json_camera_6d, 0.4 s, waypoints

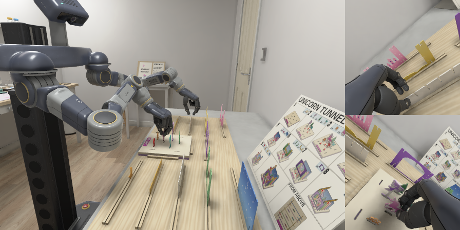R -39 74 872, 5 96 28, 99 0 -16, 0, tips 14 40 124, 23 53 125, 6 53 125, -10 43 56, -22 42 51. L 105 -14 1131, 5 96 29, -99 1 15, 13, tips 14 -33 125, 24 -60 125, 7 -61 126, -10 -40 66, -21 -39 60. Base. Camera 1197, 1 -96 -29
{"right": {"position": [-0.039, 0.074, 0.872], "rotation": [0.152, -0.288, 0.945, 0.987, -0.004, -0.160], "gripper": 0.000, "thumb": [0.014, 0.040, 0.124], "index": [0.023, 0.053, 0.125], "middle": [0.006, 0.053, 0.125], "ring": [-0.010, 0.043, 0.056], "little": [-0.022, 0.042, 0.051]}, "left": {"position": [0.105, -0.014, 1.131], "rotation": [-0.141, 0.290, -0.947, -0.989, 0.006, 0.149], "gripper": 0.013, "thumb": [0.014, -0.033, 0.125], "index": [0.024, -0.060, 0.125], "middle": [0.007, -0.061, 0.126], "ring": [-0.010, -0.040, 0.066], "little": [-0.021, -0.039, 0.060]}, "base": [0.000, 0.000, 0.000]}

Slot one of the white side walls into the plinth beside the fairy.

{"right": {"position": [-0.038, 0.080, 0.875], "rotation": [0.163, -0.285, 0.945, 0.985, -0.008, -0.172], "gripper": 0.000, "thumb": [0.014, 0.051, 0.120], "index": [0.022, 0.046, 0.122], "middle": [0.006, 0.049, 0.123], "ring": [-0.010, 0.043, 0.056], "little": [-0.021, 0.040, 0.052]}, "left": {"position": [0.104, 0.004, 1.137], "rotation": [-0.141, 0.290, -0.946, -0.989, 0.006, 0.149], "gripper": 0.012, "thumb": [0.014, -0.033, 0.125], "index": [0.024, -0.060, 0.125], "middle": [0.006, -0.061, 0.126], "ring": [-0.010, -0.040, 0.066], "little": [-0.021, -0.039, 0.060]}, "base": [0.000, 0.000, 0.000]}
